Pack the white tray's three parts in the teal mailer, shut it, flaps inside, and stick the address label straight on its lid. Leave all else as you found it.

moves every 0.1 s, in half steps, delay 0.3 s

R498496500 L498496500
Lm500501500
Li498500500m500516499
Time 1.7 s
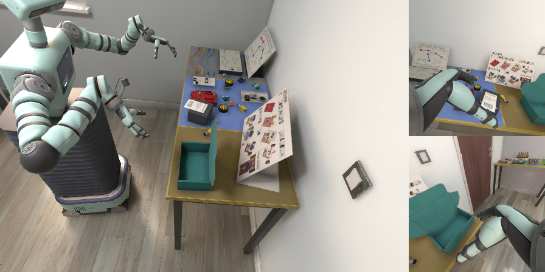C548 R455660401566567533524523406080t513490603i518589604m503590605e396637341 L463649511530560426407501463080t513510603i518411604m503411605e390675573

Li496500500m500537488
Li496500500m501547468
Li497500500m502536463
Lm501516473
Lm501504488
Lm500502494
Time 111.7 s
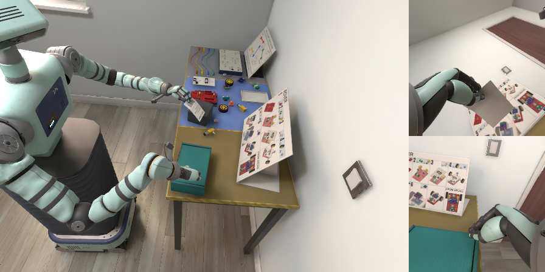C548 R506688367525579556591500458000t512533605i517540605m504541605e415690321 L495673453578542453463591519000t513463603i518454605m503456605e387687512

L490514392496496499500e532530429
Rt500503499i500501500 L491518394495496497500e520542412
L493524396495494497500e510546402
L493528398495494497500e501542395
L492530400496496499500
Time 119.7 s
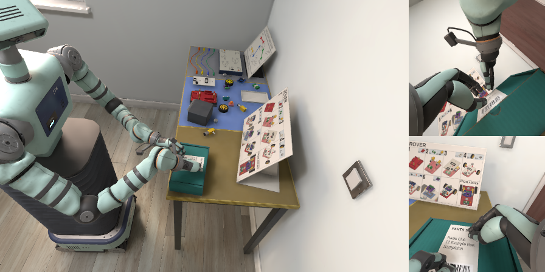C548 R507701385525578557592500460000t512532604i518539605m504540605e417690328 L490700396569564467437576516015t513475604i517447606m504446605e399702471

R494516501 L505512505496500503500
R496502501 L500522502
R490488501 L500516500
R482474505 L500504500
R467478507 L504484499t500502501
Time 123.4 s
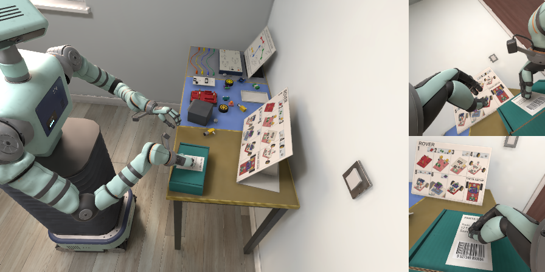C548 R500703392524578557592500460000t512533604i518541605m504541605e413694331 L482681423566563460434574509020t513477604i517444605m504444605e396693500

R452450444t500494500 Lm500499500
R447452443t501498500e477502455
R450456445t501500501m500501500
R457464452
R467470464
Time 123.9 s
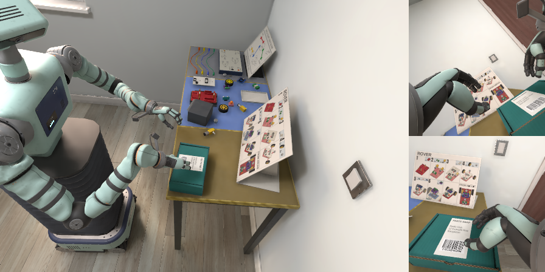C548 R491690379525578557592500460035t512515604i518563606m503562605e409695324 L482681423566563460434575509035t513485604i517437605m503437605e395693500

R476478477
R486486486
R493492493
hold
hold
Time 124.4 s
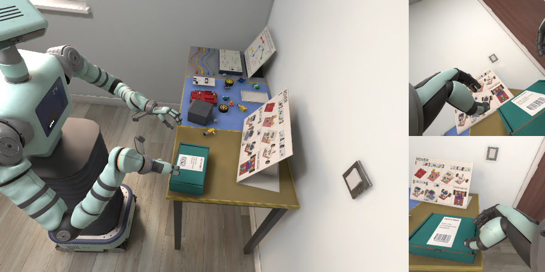C548 R482683369525578557592500460035t513515605i518563606m503563605e405695316 L482681423566563460434574509035t513485604i517437605m503437605e396693500

hold
hold
hold
hold
hold
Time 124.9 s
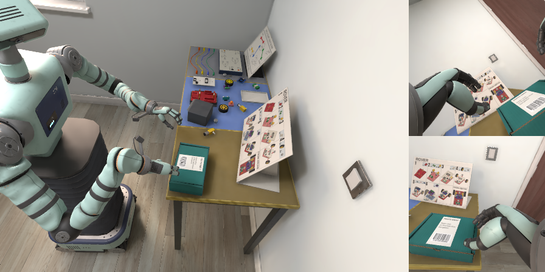C548 R482682368525578557592500460035t513515605i518563606m503563605e405695315 L482681423566563460434574509035t513485604i517437605m503437605e396693500

hold
hold
hold
hold
hold
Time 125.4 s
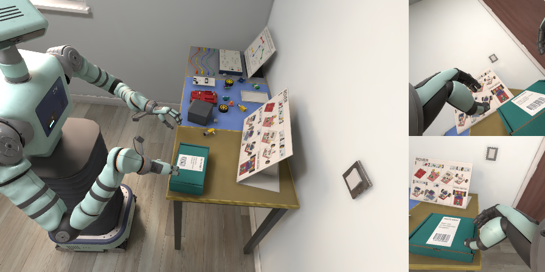C548 R482682369525578557592500460035t513515605i518563606m503563605e405695315 L482681423566563460434574509035t513485604i517437605m503437605e396693500

done
